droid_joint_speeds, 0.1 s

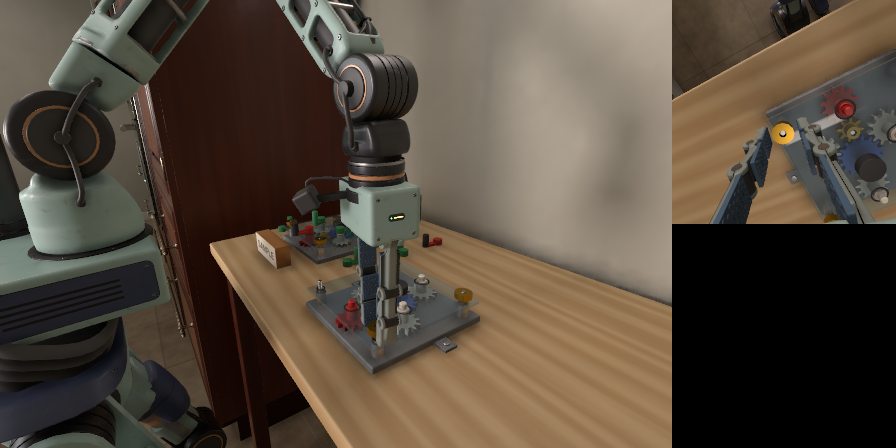R joints 0 38 -55 122 47 44 110, 316 -289 68, 1 -1 -100, 26 97 0, 35. Torso joints 396. Base. Camera 61 -583 332, 52 79 -32, 82 -56 -4

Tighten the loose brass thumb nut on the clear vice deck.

[0.24, -0.20, 0.36, 0.01, -0.38, -0.21, -1.38, 0.74, 0.000, 0.000, 0.000, 0.00]
